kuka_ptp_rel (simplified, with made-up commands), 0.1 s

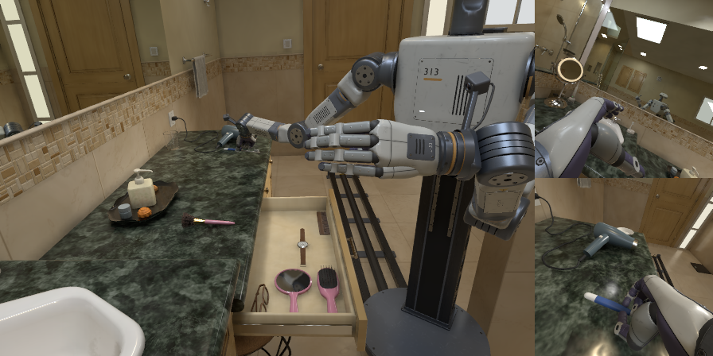R joints -5 45 99 48 -29 -58 81, -54 -922 188, 14 -40 -90, -94 -33 0, 2, tips 18 34 106, 18 57 108, 6 44 66, -10 41 60, -21 41 53. L joints 38 -12 0 94 58 -67 16, 621 -49 550, -3 -96 -26, -89 15 -42, 96, tips 15 12 123, 21 -106 124, 4 -106 125, -13 -107 122, -28 -104 102. Torso joints 697. Base. Camera 1070 184 713, -71 -59 -39, -62 78 -5

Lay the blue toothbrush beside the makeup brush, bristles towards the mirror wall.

R: PTP_REL {A1 0.14, A2 -0.72, A3 -0.45, A4 1.30, A5 0.38, A6 -0.11, A7 -1.10}
R: GRIP(0.2)
